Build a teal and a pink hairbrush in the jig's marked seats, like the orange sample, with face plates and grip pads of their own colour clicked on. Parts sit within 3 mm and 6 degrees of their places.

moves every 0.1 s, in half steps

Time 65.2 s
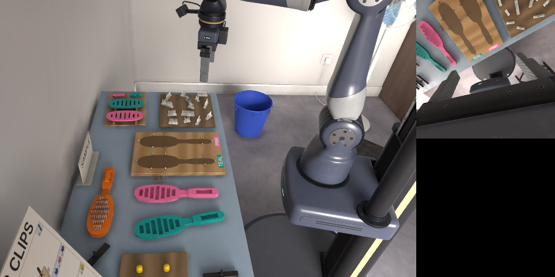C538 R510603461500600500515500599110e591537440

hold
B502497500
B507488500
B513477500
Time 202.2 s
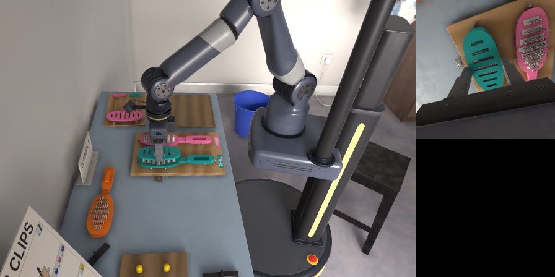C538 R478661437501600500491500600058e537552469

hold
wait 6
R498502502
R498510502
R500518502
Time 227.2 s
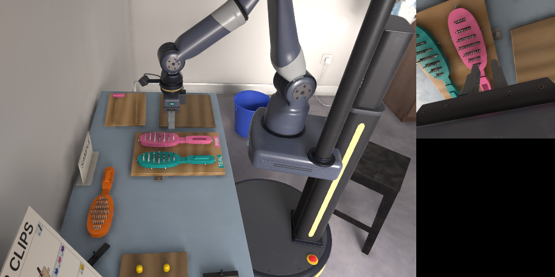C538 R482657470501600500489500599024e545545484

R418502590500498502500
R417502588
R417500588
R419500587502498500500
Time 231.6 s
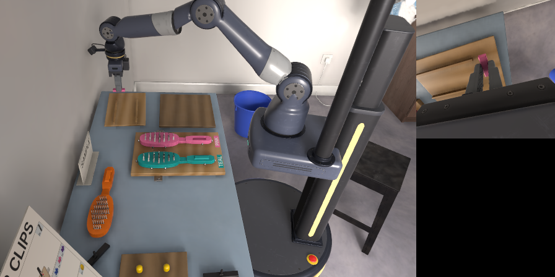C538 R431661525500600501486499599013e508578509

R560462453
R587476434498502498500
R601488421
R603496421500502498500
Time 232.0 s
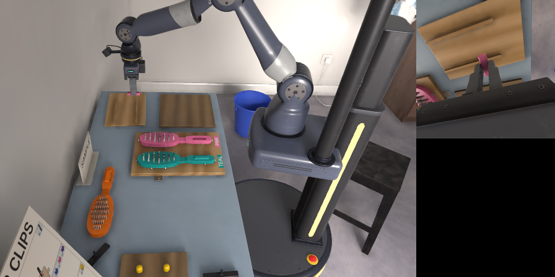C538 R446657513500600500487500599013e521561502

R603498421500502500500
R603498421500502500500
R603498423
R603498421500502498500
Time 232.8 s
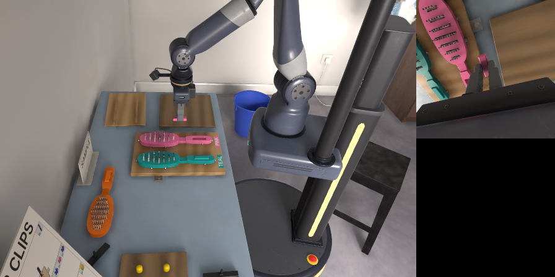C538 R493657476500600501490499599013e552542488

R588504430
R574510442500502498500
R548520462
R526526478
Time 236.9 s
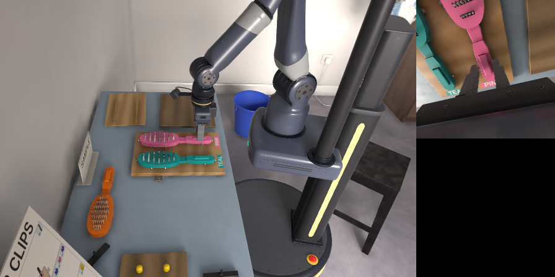C538 R507664464501600500492500600033e556541483

R500454502
R500446502
R500426500
R500412500
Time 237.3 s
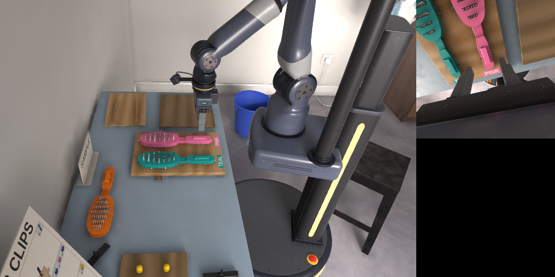C538 R507650464500600500492500600050e566538486

R500412502
R500428502
R500446500
R500462500
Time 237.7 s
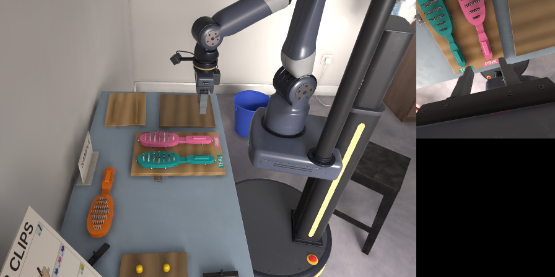C538 R507636464500600500492500600050e576536490

R500480502
hold
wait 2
R500498500
hold
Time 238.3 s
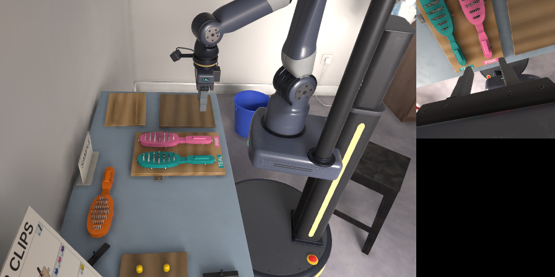C538 R507634464501600500492500600050e577536491

hold
hold
R500500502
hold
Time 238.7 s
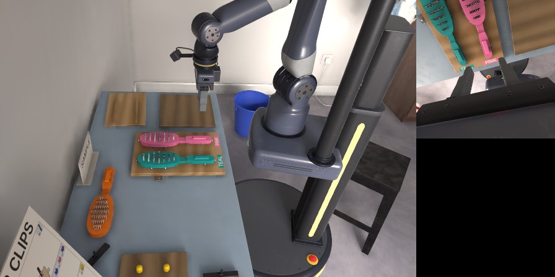C538 R507634464500600500492500600050e577536491

hold
hold
hold
hold
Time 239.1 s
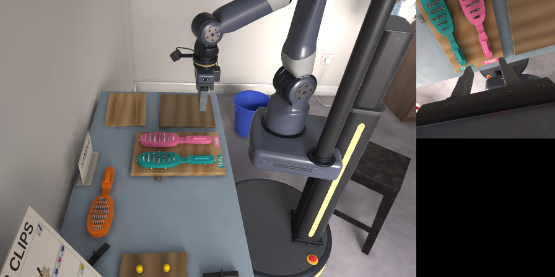C538 R507634464501600500492500600050e577536491

done
